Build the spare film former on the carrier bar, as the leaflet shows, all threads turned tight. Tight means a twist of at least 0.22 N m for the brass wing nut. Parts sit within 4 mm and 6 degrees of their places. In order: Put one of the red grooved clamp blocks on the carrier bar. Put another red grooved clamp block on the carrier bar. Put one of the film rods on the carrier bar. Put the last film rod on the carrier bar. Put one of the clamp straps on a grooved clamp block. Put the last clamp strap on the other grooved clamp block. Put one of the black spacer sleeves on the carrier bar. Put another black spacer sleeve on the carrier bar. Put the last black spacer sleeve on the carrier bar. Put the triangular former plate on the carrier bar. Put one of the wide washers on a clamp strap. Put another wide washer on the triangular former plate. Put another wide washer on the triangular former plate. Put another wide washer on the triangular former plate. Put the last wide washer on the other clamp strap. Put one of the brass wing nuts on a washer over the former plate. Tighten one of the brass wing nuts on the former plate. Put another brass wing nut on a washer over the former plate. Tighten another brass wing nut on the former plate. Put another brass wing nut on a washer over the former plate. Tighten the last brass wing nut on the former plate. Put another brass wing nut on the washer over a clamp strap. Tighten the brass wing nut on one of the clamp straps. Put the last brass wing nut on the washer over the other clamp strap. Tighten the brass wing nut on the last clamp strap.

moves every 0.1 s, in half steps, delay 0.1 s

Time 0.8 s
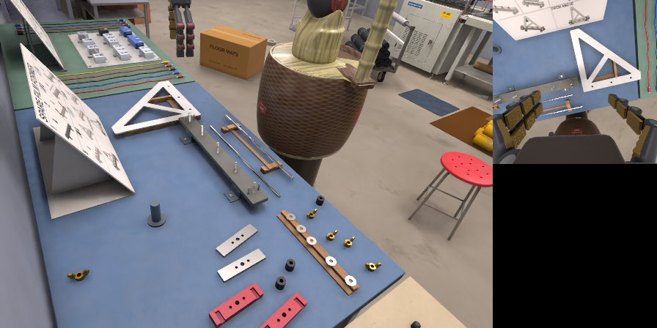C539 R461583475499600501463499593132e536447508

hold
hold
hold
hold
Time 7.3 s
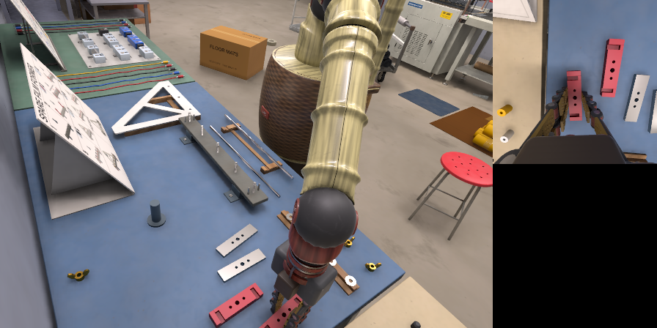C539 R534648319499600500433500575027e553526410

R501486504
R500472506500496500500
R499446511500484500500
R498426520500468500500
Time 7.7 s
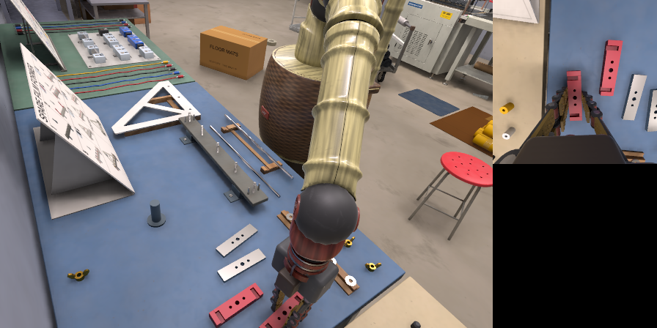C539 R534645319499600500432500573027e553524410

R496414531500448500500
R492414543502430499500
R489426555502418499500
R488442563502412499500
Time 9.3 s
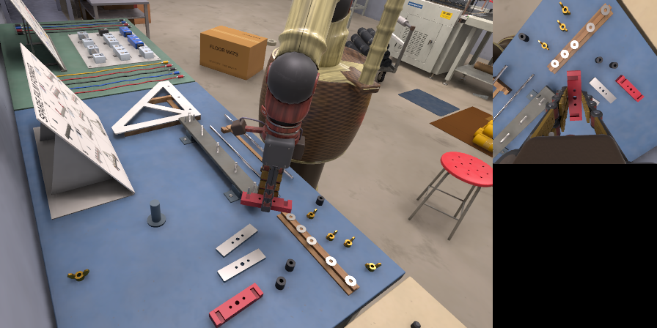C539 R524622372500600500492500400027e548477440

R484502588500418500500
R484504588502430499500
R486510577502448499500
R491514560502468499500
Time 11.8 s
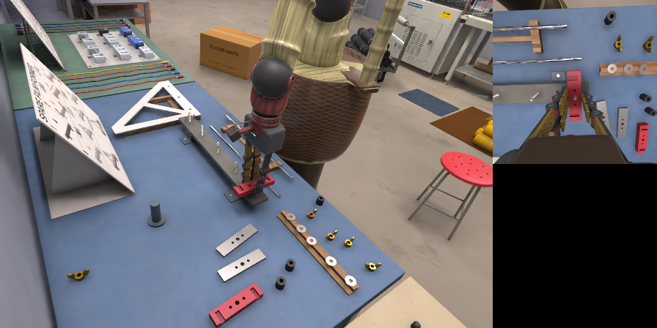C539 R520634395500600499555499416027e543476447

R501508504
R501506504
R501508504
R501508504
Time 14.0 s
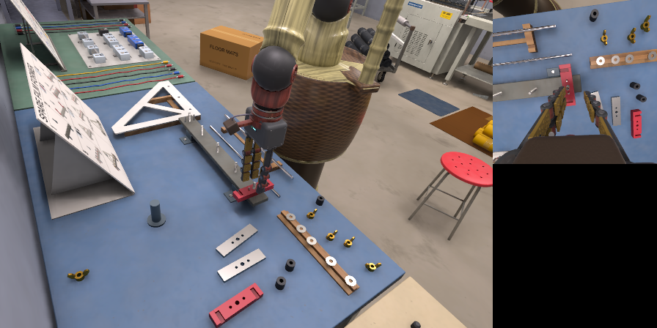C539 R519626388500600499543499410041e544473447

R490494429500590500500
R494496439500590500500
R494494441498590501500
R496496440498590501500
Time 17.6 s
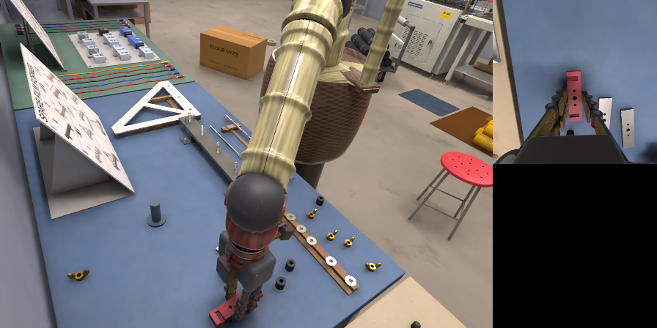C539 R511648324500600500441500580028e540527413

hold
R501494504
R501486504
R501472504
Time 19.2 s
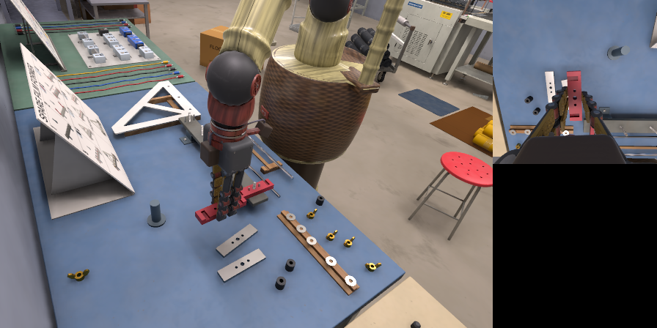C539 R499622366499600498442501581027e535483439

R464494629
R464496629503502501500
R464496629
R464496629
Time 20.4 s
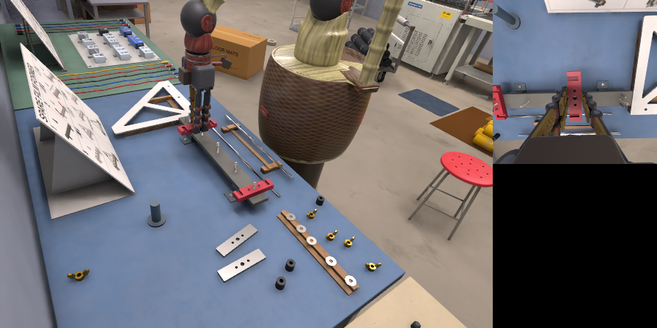C539 R477622443500600499445501583027e523465479

R467504617
R469508606
R476514584
R483516561
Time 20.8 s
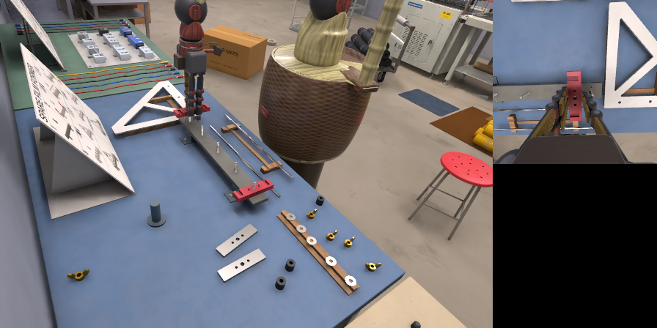C539 R471623466500600498445502584027e519464490

R491514535
R496510518
R498504507
R499500504
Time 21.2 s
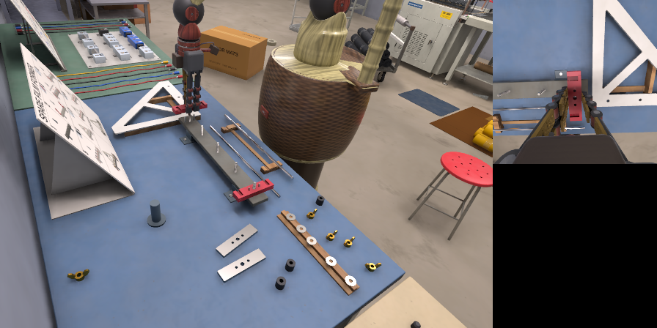C539 R468626475500600499445501584027e515466494

hold
hold
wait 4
R502498499
hold
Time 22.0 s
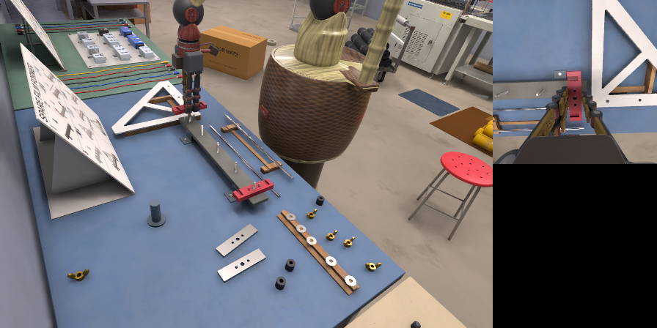C539 R468627475500600500445500584027e515466494

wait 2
R501496504
R499500504
R499504504502500499500
R499508503
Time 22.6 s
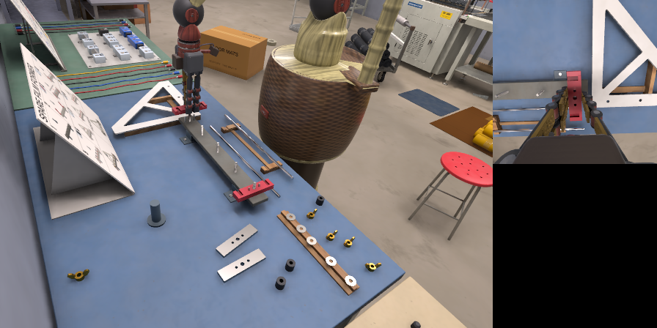C539 R468627475500600500445500584027e515466493

R501508502
R503508501
R503508501
R501508502
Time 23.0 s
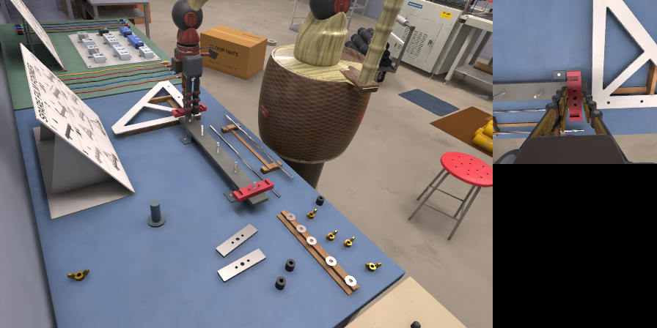C539 R468630475500600501445500584027e513468493

R501508502
R501508502
R501508504
R501508504
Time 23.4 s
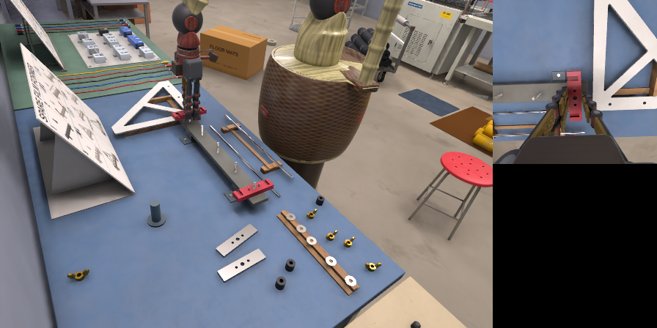C539 R468632475500600501445500584027e512470492

R501508504
R501508502
R503508501
R503508501
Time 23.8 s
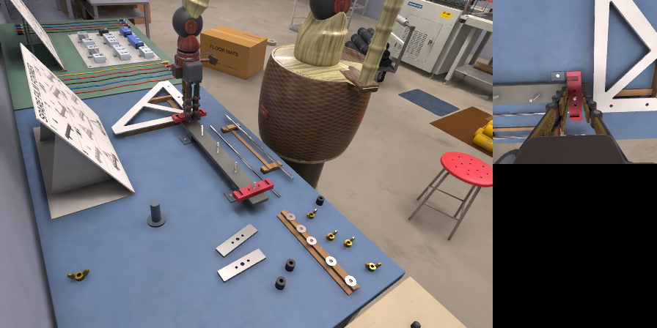C539 R467634475500600501445500584027e510471491

R503508503
R501508504
R501506504
R501504502
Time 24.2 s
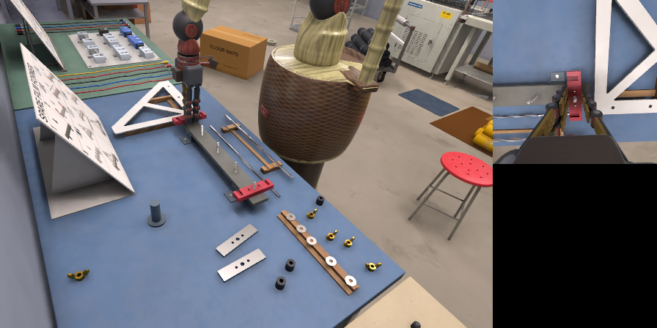C539 R468637475500600501445500584027e509473491

hold
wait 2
R501496502500500500511
hold
hold
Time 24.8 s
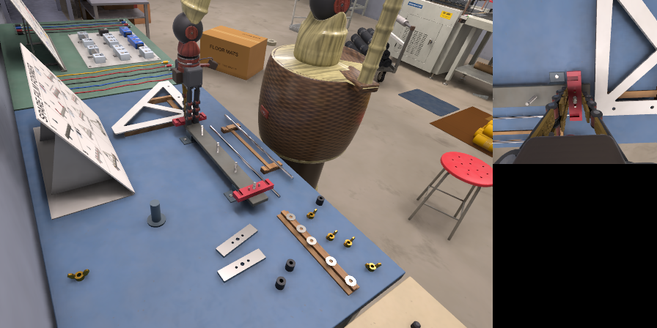C539 R468638475500600501445500584027e508474490

hold
hold
hold
hold
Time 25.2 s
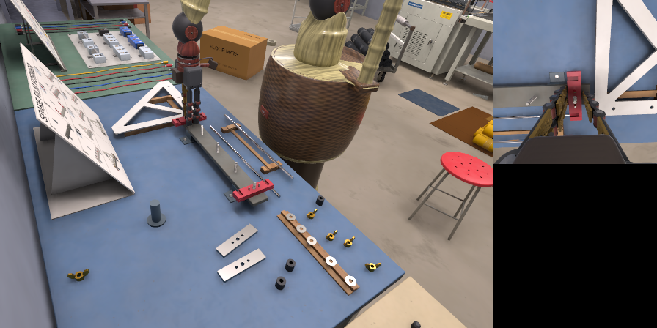C539 R468637475500600501445500584038e508473490

hold
R501488504
R501470504
R511448494500504500486
R536436477500516500500
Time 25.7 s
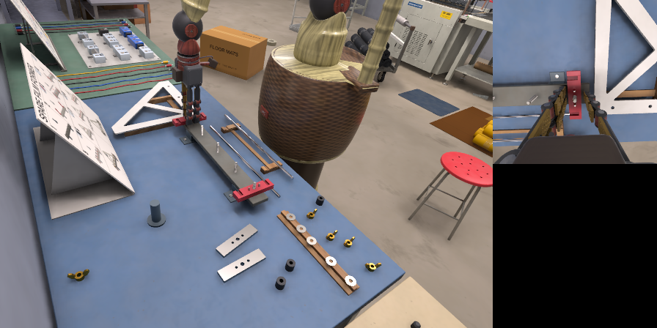C539 R468635475500600501445500584038e510472491

R562442459500536500500
R581462447500562500500
R588482442500582500500
R588494442500590500500
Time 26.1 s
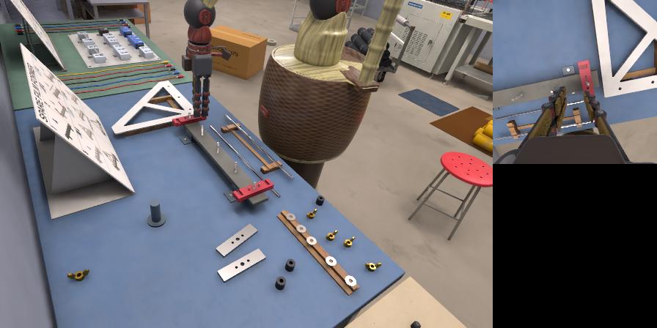C539 R478625468499600501466499594035e522463489

R586500443497592499500
R588504442497594499500
R587512445497594499500
R585524445498594501500
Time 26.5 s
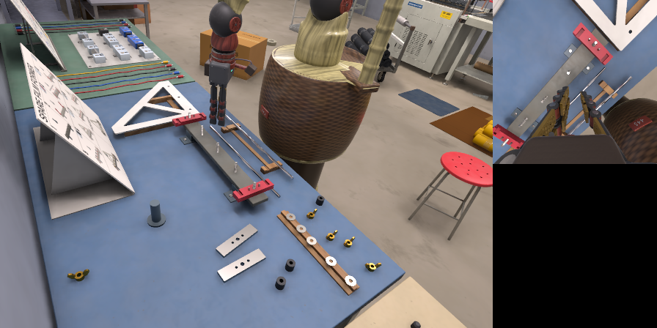C539 R495625455499600501529499596024e531462483

R574540451498586501500
R559558463497570499500
R538562476497548499500
R520552491497526499500
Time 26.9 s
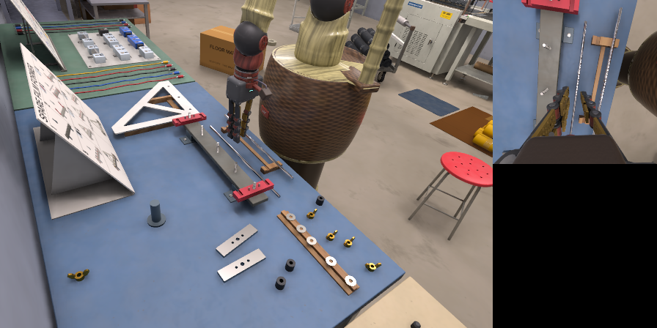C539 R510632445499600501576500565024e535466472

R508530497497510499500
R505512502
hold
hold
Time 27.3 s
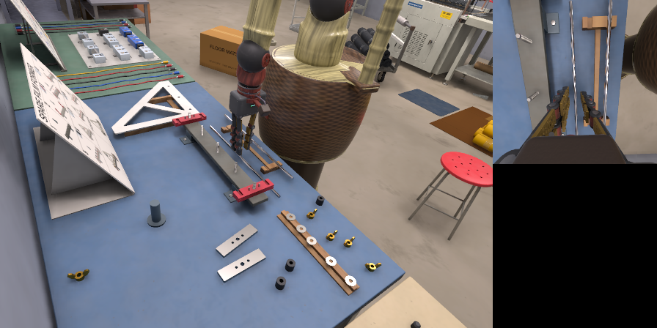C539 R512640443500600501583500555024e533472467

R503510501498500501500
R503522501
R501532502
R500530500498500501500
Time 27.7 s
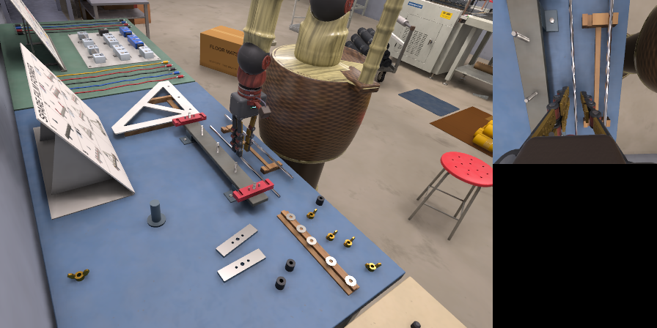C539 R513643443500600500583500555024e532474466

R501524502
R504514505
R501504502
hold
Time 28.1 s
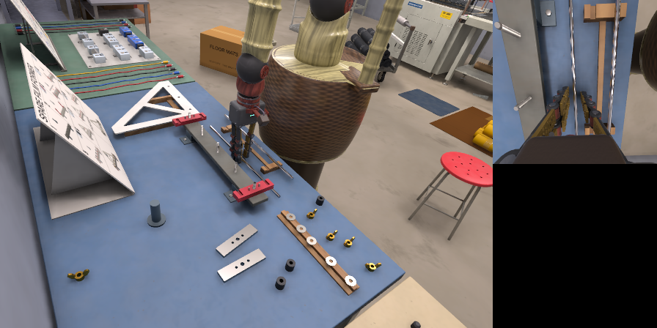C539 R512648443500600500583501555024e529478463

hold
R501496504500500500475
hold
hold
R501498502
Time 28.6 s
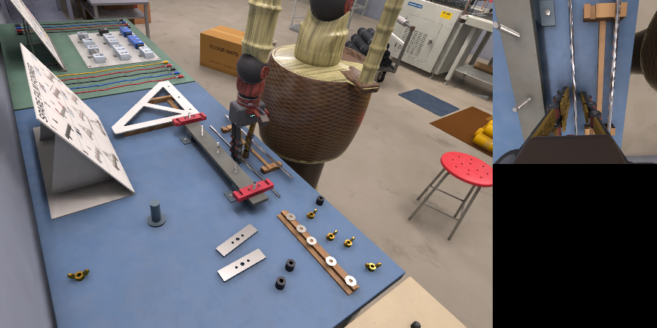C539 R512648443499600500583501555023e529478463

hold
hold
hold
hold
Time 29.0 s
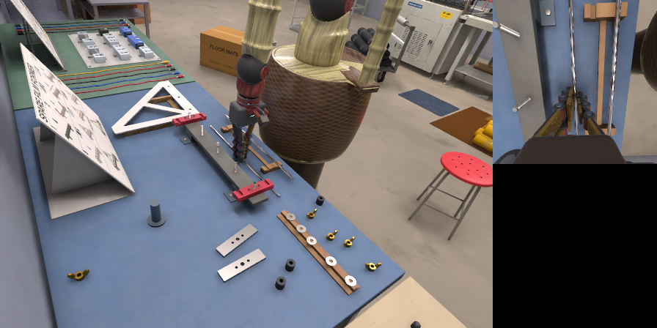C539 R512649443499600500583501555007e529478463

R501496502
R501490502
R501482502
R501464502
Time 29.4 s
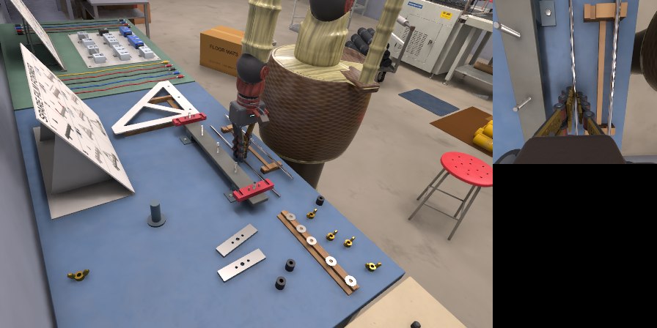C539 R512648443499600500583501555007e529478463

R498448501
R491430499500502500500
R482424498
R471434495
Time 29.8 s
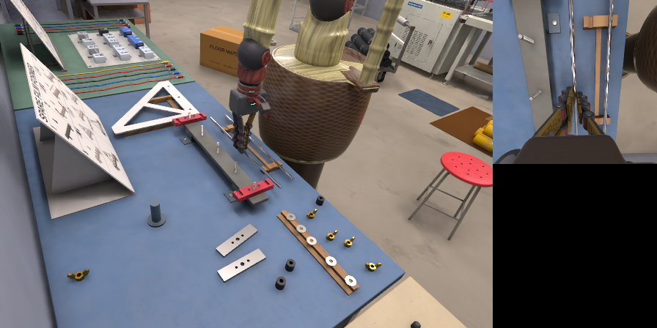C539 R511637443499600499584501554007e533471468

R462458494
R464488493
R471508495
R484514497
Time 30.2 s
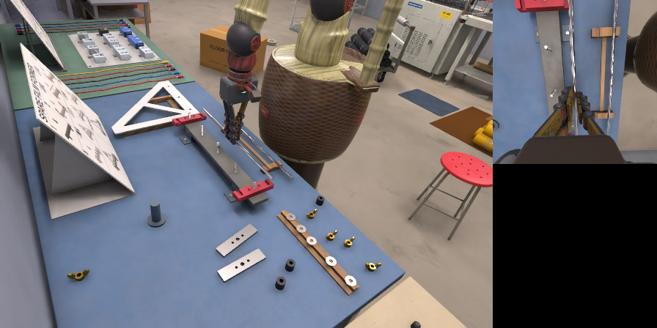C539 R504631441500600500584500554007e534466473

R494508500498500501500
R501502504
hold
hold
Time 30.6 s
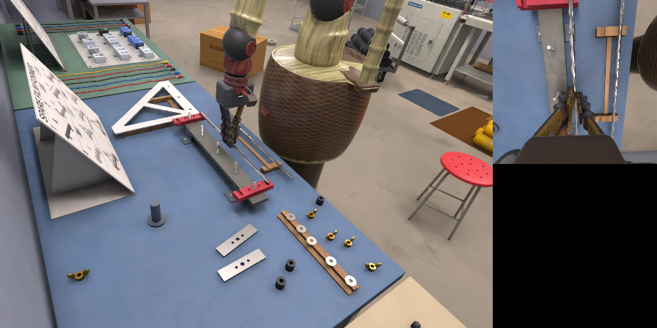C539 R503633441500600499584501554007e531468471

hold
hold
R501500502
R501504502
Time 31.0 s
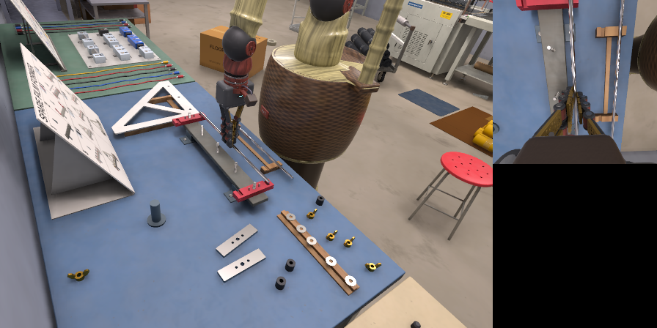C539 R503633441500600499584501554007e531468471

R501506502
R501504502
R501504502
R501504502500500500500
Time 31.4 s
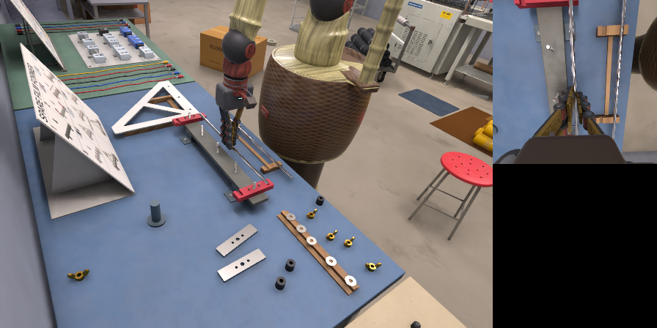C539 R503635441500600499584500554007e530469470

R501504502
hold
hold
hold
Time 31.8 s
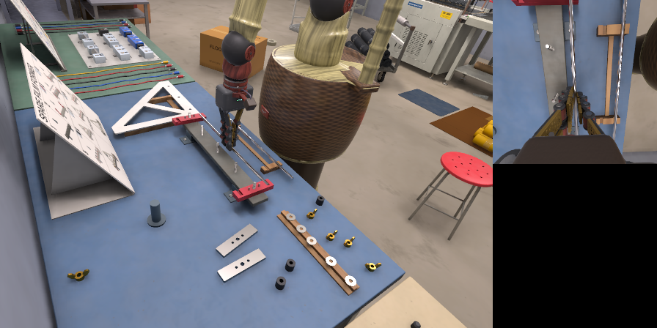C539 R503636441500600500584500554007e530470470

R501496502
hold
hold
hold
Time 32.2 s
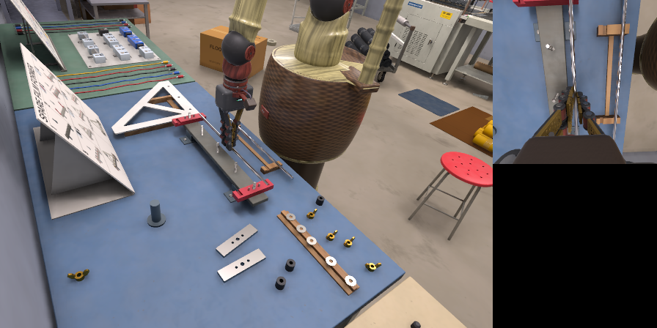C539 R502636440500600500584500554007e530470470

hold
hold
hold
hold
R501496502
R501496502500500500511
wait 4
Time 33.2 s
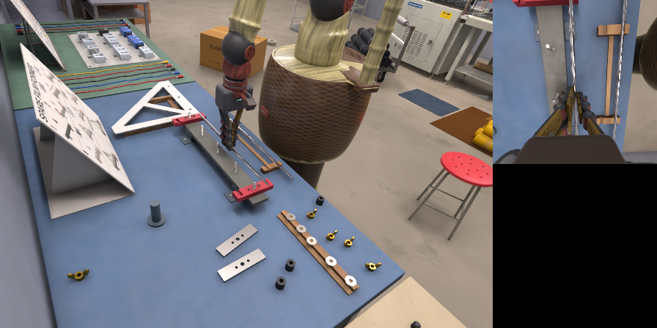C539 R502636440500600500584500554007e530470470

hold
hold
hold
R503492503500500500506
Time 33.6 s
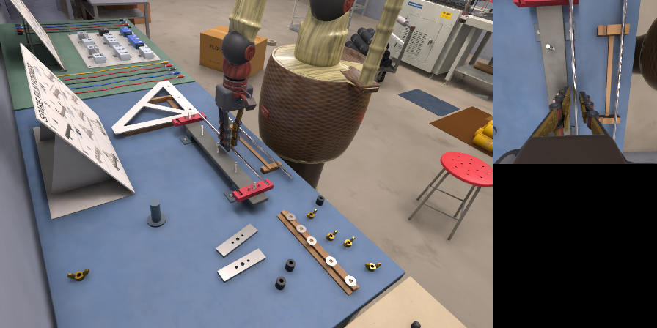C539 R502636440500600500584500554018e530470470

R505478507
R517468518
R545468544
R570480569
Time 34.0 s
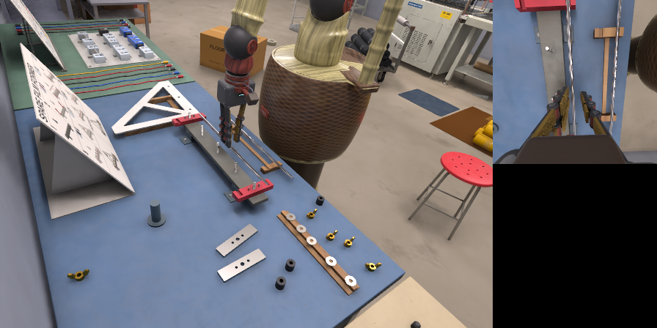C539 R504632442500600500584500554024e532467472

R583496581
R577514575
R558536558
R536546536
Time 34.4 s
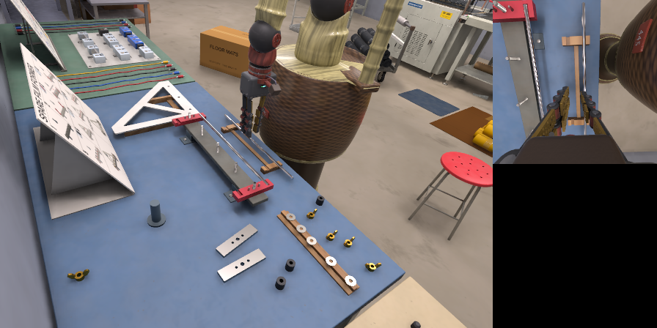C539 R520633457499600499584501554024e539463478

R517542518
R507526508
R503510503
hold
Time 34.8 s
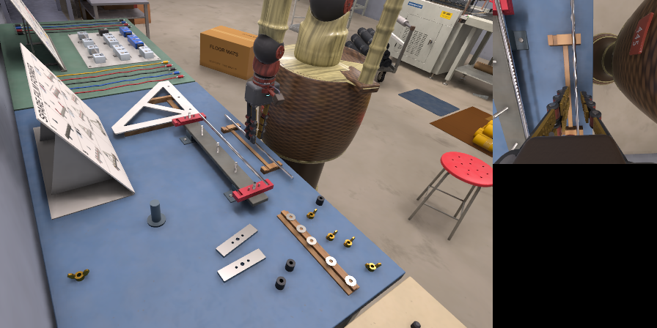C539 R523641460500600500584500554024e536469474

hold
hold
R501512504
R501524504
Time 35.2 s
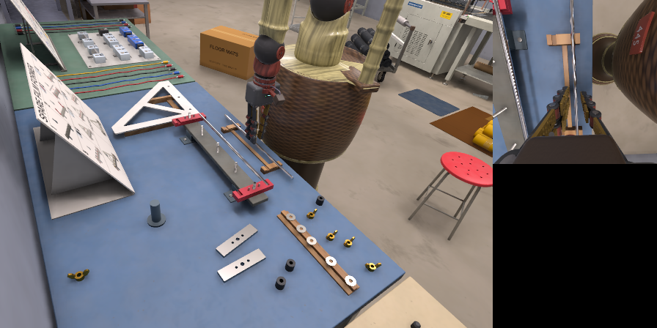C539 R523641460500600500584500554024e536469474

R501528504500502500500
R498518501
R501508504
hold
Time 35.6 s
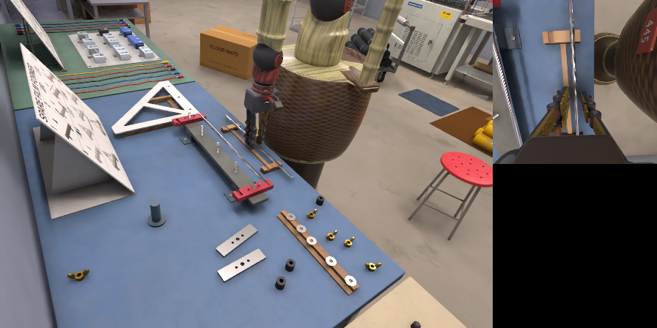C539 R523646460500600500584500554024e533474470

hold
R503498501498500501475
R501498502
hold
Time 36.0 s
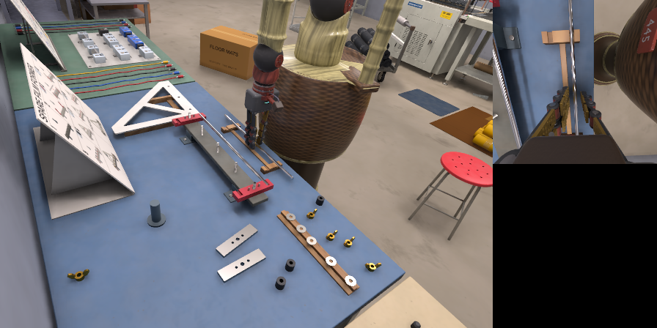C539 R524646460500600500584501554024e533474470

hold
hold
hold
hold
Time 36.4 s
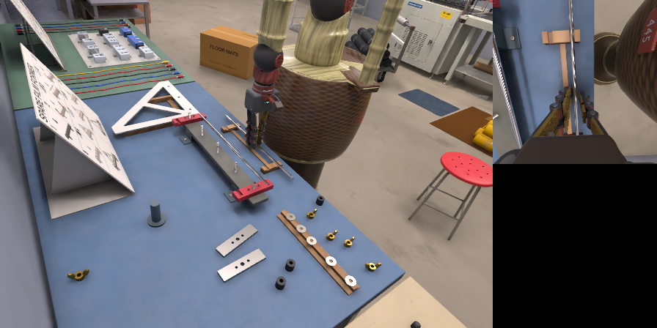C539 R523646460500600499584501554013e533474471

hold
hold
R501496502500500500500
hold
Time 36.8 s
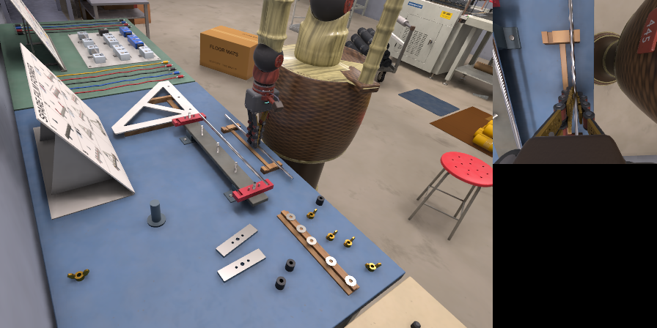C539 R523646460500600500584501554007e533474471

R501490502
R501482502
R500468500
R497456499
